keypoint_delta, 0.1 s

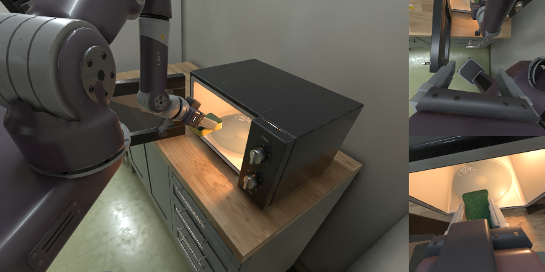R 29 395 600, 65 58 49, 61 0 -80, 51. L -283 144 485, 43 90 0, 36 -17 -92, 94. Camera 544, 3 61 79, 100 -5 0

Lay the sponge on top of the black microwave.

R481465473504498497498497504 L500500499499500501499500501
